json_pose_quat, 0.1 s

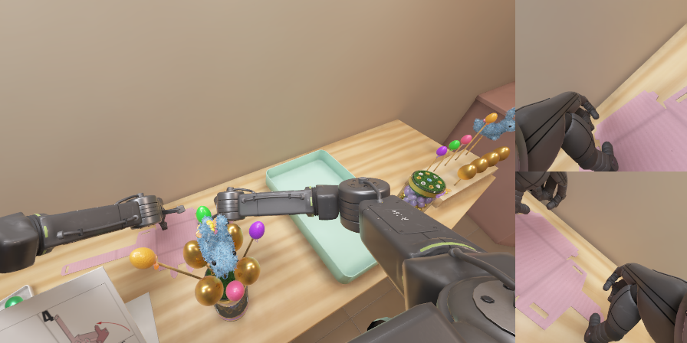R 555 -73 37, 0 0 -100, 100 0 0, 25, tips 13 14 91, 14 65 92, 6 37 63, -9 33 55, -18 33 50. L 612 105 39, 0 0 -100, -100 -8 0, 25, tips 13 -13 91, 13 -65 91, 6 -37 62, -8 -34 56, -18 -33 50. Base. Head -21 46. Camera 131 -28 669, 65 -25 -72, -36 -93 0
{"right": {"position": [0.555, -0.073, 0.037], "rotation": [0.002, -0.706, -0.708, 0.001], "gripper": 0.025, "thumb": [0.013, 0.014, 0.091], "index": [0.014, 0.065, 0.092], "middle": [0.006, 0.037, 0.063], "ring": [-0.009, 0.033, 0.055], "little": [-0.018, 0.033, 0.050]}, "left": {"position": [0.612, 0.105, 0.039], "rotation": [0.001, 0.733, -0.680, 0.001], "gripper": 0.025, "thumb": [0.013, -0.013, 0.091], "index": [0.013, -0.065, 0.091], "middle": [0.006, -0.037, 0.062], "ring": [-0.008, -0.034, 0.056], "little": [-0.018, -0.033, 0.050]}, "base": [0.000, 0.000, 0.000], "head": [-0.367, 0.796]}

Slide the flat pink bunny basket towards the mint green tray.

{"right": {"position": [0.557, -0.071, 0.034], "rotation": [-0.001, -0.712, -0.702, 0.000], "thumb": [0.013, 0.013, 0.091], "index": [0.013, 0.066, 0.092], "ring": [-0.009, 0.034, 0.055]}, "left": {"position": [0.611, 0.105, 0.040], "rotation": [0.000, 0.733, -0.680, 0.001], "index": [0.013, -0.066, 0.092], "middle": [0.006, -0.037, 0.063], "little": [-0.017, -0.033, 0.050]}}
